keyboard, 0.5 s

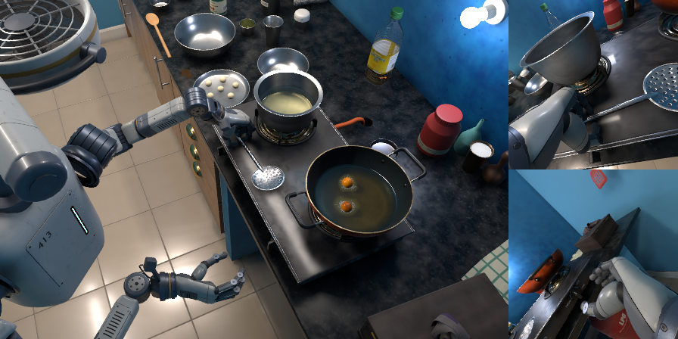R -44 973 442, 69 15 70, 71 1 -70, 45, tips 15 17 125, 21 77 125, 4 77 125, -13 77 121, -28 79 109. L -29 983 834, 10 98 -15, -81 -1 -59, 8, tips 18 -30 107, 18 -62 108, 6 -43 74, -10 -40 66, -21 -39 60. Camera 1049, 1 80 60, 100 -1 0

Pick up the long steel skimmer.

R> x1 L> x1 thumb -1 4 0 index 1 7 0
